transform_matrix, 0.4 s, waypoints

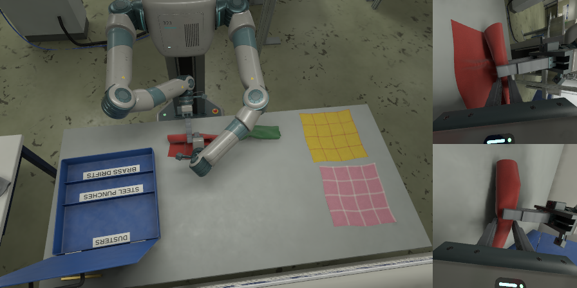R 507 -8 927, 74 0 -67, 67 1 74, 42. L 500 27 930, -81 -1 -58, -58 0 81, 16. Base. Camera 1105 12 2045, -45 8 -89, 11 99 4
right matrix: -0.006 0.671 0.741 0.507 1.000 0.010 0.000 -0.008 -0.007 0.741 -0.671 0.927; gripper: 0.042
left matrix: 0.006 -0.580 -0.815 0.500 -1.000 0.003 -0.010 0.027 0.008 0.815 -0.580 0.930; gripper: 0.016
base: 0.000 0.000 0.000

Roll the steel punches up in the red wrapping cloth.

right matrix: -0.007 0.671 0.741 0.509 1.000 0.010 0.001 -0.008 -0.007 0.741 -0.671 0.927; gripper: 0.032
left matrix: 0.006 -0.578 -0.816 0.500 -1.000 0.006 -0.012 0.027 0.012 0.816 -0.578 0.931; gripper: 0.008
